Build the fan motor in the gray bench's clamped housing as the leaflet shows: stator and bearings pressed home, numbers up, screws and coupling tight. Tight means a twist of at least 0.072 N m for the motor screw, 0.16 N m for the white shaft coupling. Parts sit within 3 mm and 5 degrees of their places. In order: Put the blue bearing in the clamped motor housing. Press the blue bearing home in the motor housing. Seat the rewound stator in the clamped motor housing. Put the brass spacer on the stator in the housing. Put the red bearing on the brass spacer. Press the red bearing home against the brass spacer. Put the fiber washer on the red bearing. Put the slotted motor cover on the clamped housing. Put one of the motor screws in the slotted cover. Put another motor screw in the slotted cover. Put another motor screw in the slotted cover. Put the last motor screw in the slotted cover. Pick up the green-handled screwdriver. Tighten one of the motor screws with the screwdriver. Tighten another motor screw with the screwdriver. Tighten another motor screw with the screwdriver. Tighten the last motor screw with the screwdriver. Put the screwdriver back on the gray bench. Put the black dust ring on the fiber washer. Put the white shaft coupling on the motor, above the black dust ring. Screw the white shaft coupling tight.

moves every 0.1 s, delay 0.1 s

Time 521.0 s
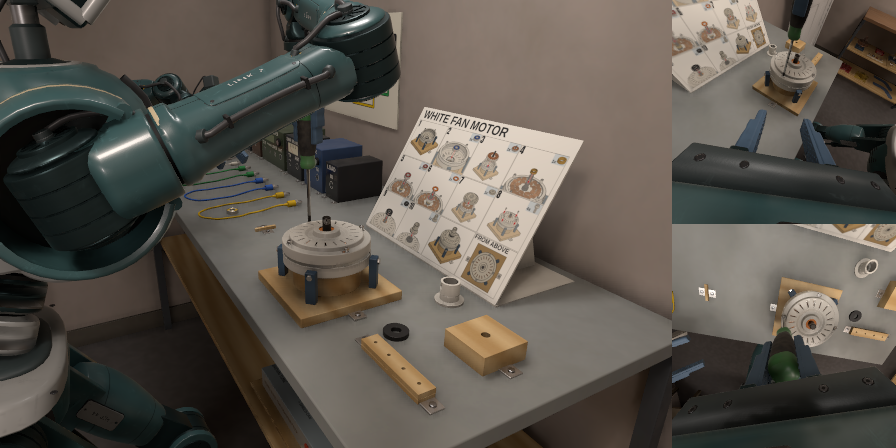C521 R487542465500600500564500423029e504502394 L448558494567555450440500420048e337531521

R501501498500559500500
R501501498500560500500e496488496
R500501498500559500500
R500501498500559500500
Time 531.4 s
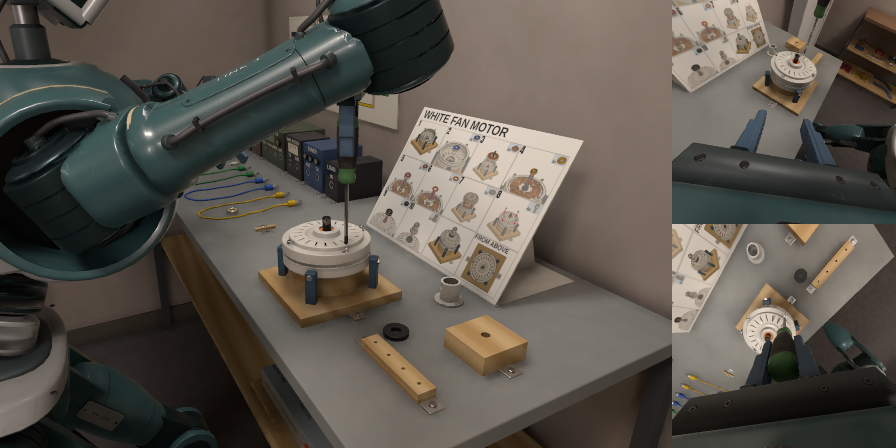C521 R503539434499600500506500400029e510498361 L448558494567555450440500420048e337531521

R499501502500440499500
R498500501500440499500
R499500501500440500500
R499501500500445500500e503509503
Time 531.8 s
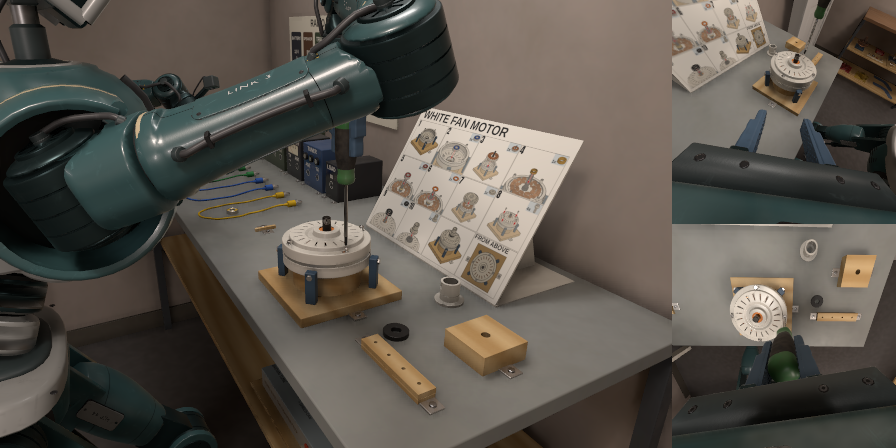C521 R503540435500600500581500441029e513503363 L448558494567555450440500420048e337531521

R499504500500464500500
R500506500500490500500
R501504500500522500500
R501503500500547501500
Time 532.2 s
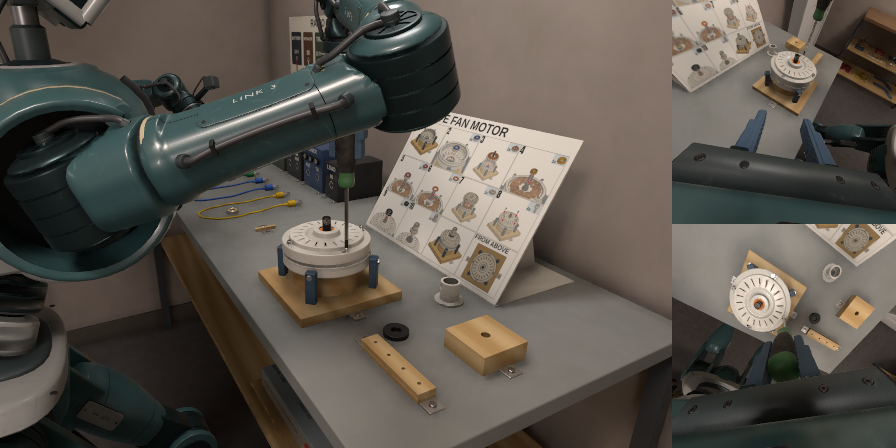C521 R503541435500600500590500456029e513505363 L448558494567555450440500420048e337531521

R501502499500558501500e496489496
R500502499500560501500
R500502499500560501500
R500502499500560501500e495489497
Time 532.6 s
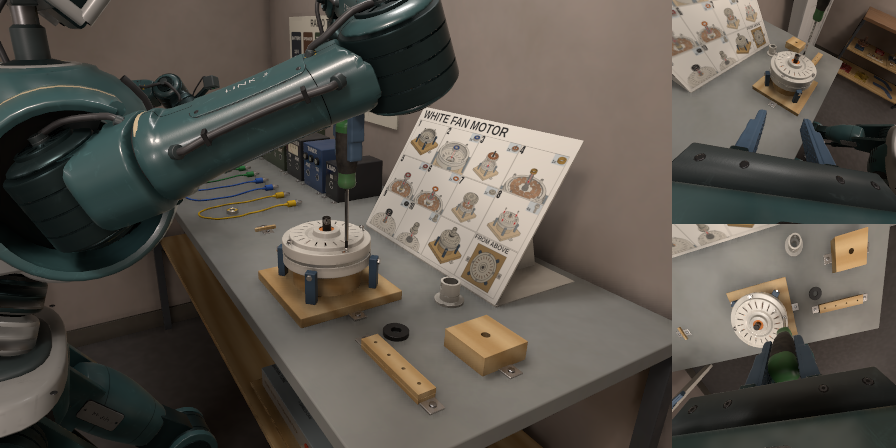C521 R503541434500600500526500403029e511500361 L448558494567555450440500420048e337531521

R500502499500560501500
R499502499500560501500
R499502499500560501500e494487497
R499502499500560501500
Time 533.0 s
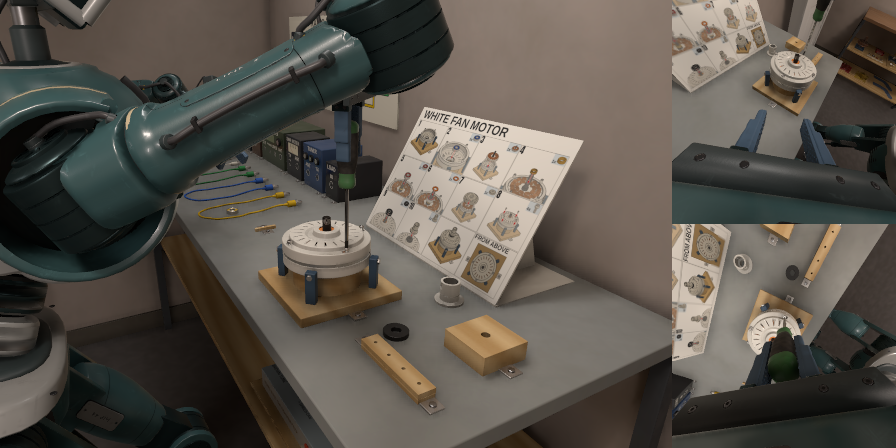C521 R503541434500600500442500419029e509495360 L448558494567555450440500420048e337531521

R498502499500560500500
R498502499500560500500e492487498
R499502500500560501500
R499502500500559501500
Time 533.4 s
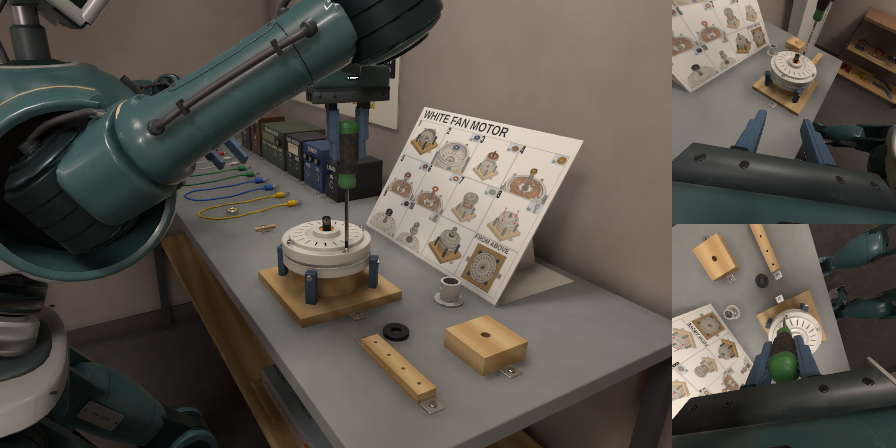C521 R503541434500600500400500494029e506489359 L448558494567555450440500420048e337531521

R498502500500559501500e490485500
R498502500500559500500
R498503500500560500500
R499503501500560500500e488484502
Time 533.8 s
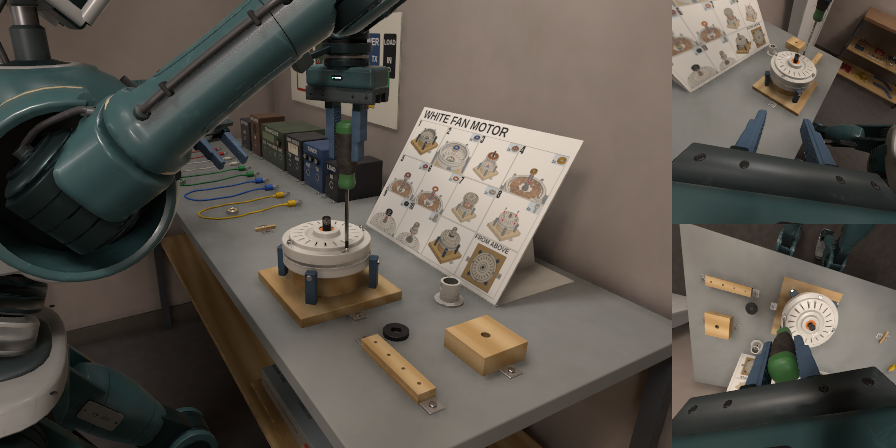C521 R502541434500600500432500573029e501483359 L448558494567555450440500420048e337531521

R499503501499559501500
R500503501499560501500
R499503500499560500500e484483505
R500503500499555500500
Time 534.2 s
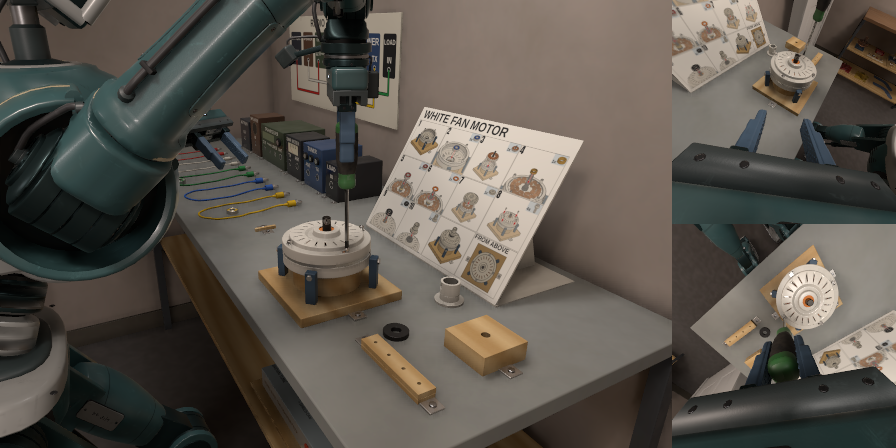C521 R502541434500600501512499599029e495476360 L448558494567555450440500420048e337531521

R500503500499536500500
hold
hold
hold
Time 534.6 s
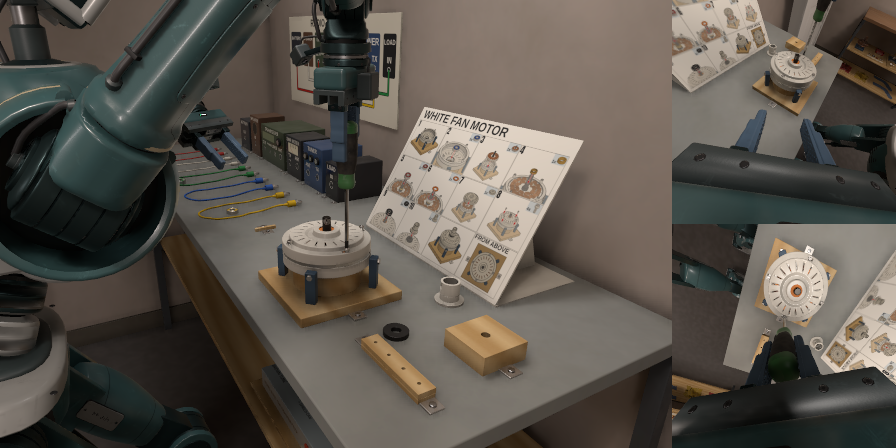C521 R502541435500600501543499590029e493474361 L448558494567555450440500420048e337531521

R500497499
R500491499499496500500
R500491499499475500500
R499496499500453500500
R501501499500443500500e514515495
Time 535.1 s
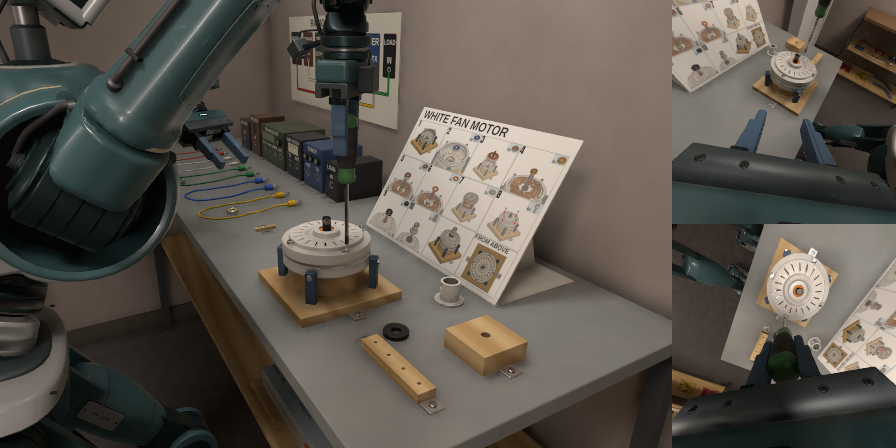C521 R502538434500600500520500598029e495476360 L448558494567555450440500420048e337531521

R501501499501441500500
R500500500500440500500
R501500500500440500500e513515498
R501500500500440501500
